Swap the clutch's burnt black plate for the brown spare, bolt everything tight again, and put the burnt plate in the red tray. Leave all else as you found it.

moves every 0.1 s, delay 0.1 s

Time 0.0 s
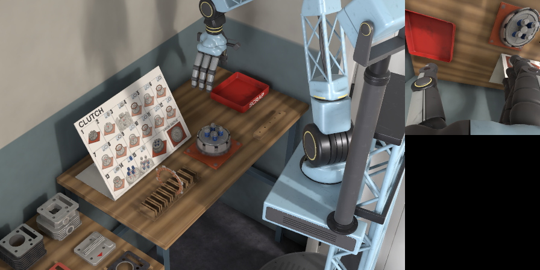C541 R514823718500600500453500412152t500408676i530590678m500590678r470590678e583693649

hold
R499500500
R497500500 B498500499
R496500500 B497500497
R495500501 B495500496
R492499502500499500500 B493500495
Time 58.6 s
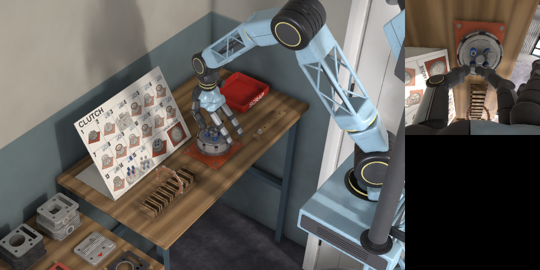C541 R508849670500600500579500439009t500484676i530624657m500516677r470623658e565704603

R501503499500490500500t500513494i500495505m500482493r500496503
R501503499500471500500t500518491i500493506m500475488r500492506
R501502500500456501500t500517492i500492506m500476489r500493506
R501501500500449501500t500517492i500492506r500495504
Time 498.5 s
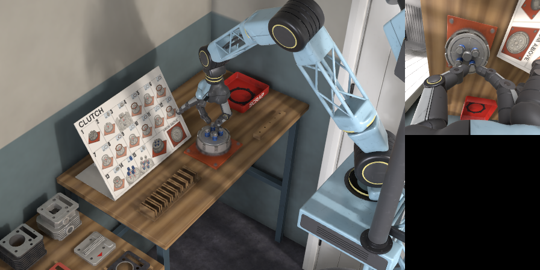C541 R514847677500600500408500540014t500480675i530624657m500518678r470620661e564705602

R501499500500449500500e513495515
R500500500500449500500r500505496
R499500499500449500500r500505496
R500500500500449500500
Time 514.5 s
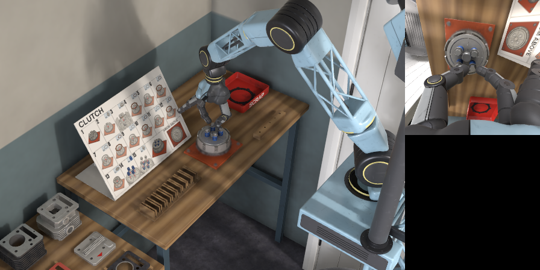C541 R514847677500600500413500548014t500480676i530624658m500518678r470624658e563705601

R500500500500449500500
R501500501500449500500i500500499
R499500499500449500500r500501500e512496514
R499500499500449500500i500501499
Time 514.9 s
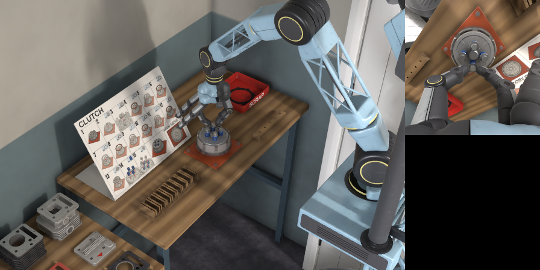C541 R514847677501600500402501478014t500480676i530624658m500518678r470624657e569703608

R500499500500449500500
R501500501500449500500
R500500500500450500500e511497514
R500500500500451500500
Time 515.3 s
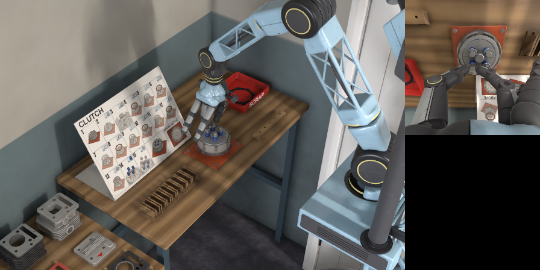C541 R514847677501600501442501419014t500480676i530625657m500518678r470624658e574702614

R500500500500451500500
R500501500499451500500e511500514
R500501500499452500500
R500503500500467500500
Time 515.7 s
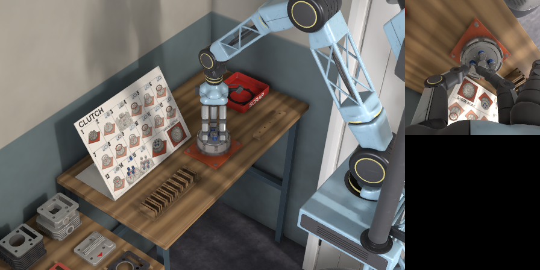C541 R514847677500600500508500400014t500480676i530625657m500518678r470624658e578701620

R500504500500485501500
R500504500
hold
hold
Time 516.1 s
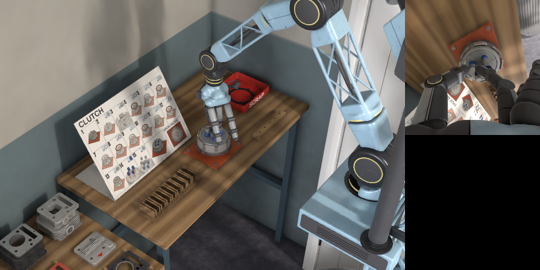C541 R514849677500600500538500407014t500480676i530625657m500518678r470624658e580701623

hold
R500500500t500503500m500497500
Rt500505500m500495500
Rt500505500m500495500
Rt500501500m500499500
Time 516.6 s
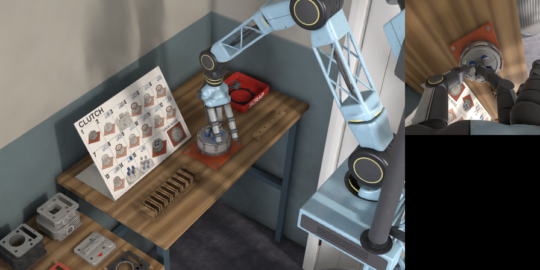C541 R514849677500600500537500407010t500482676i530625657m500516679r470624658e580701623

Rt500503498i500498502m500494497r500500499
R500500500500504500500t500505497i500494505m500491496r500497502
R500500500500520500500t500506498i500493506r500496503
R500500500500539499500i500493505m500491497r500498502
R500500500500549499500t500506498i500493506r500499500e486501483
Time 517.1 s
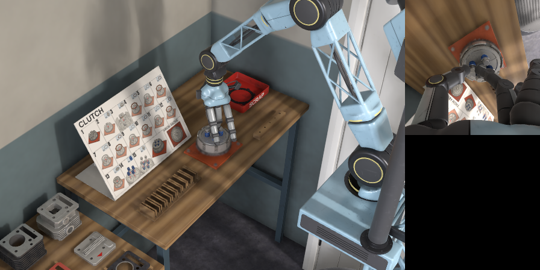C541 R514849677500600500527500404008t500483676i530620661m500515678r470617663e579701622

R500501500500551500500t500507498i500492506m500489497r500499500
R500501499500551500500t500507497i500492505m500488496r500498501
R501501500500552500500t500508497i500496503r500499500
R500501500500552499500t500509497i500495503m500487495r500501499e486503483
